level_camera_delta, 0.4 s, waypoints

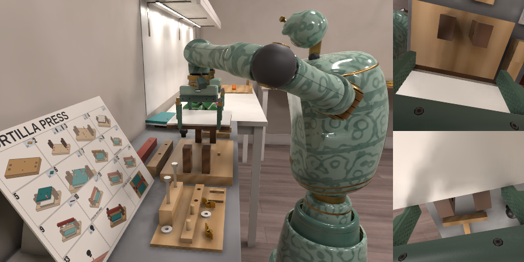R 35 231 1051, 2 100 6, -99 1 15, 110. L 7 230 833, 0 100 -6, -99 1 15, 110. Base. Camera 397, 0 29 96, 100 1 0

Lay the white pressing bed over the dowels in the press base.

R498555483497498502500 L499554499502498500500 B500500500
